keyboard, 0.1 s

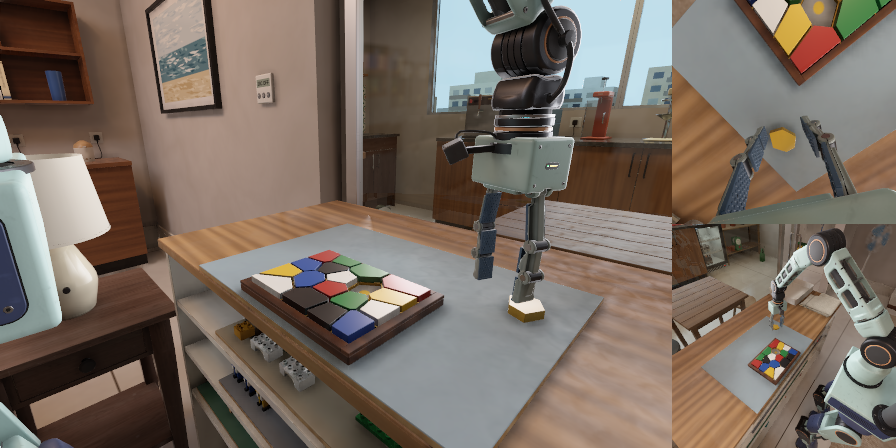R 222 204 430, 0 100 0, -31 0 95, 59. Base. Camera 271, -1 29 96, 100 2 0

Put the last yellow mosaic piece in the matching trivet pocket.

> d8 f2 e1
